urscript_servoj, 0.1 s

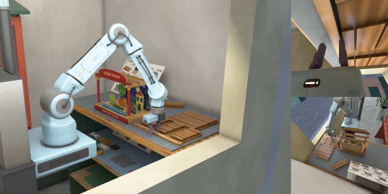R joints 1 44 -27 114 28 36 28, 495 -167 35, 0 0 -100, 100 -2 0, 36. Torso joints 586. Camera -467 -1150 603, 64 71 -28, 75 -67 1
servoj([0.0163, 0.7615, -0.4730, 1.9902, 0.4861, 0.6268, 0.4810])
rq_move(127)
set_torso([0.586])

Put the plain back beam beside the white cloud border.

servoj([-0.0017, 0.7978, -0.4868, 1.9026, 0.4560, 0.6893, 0.5103])
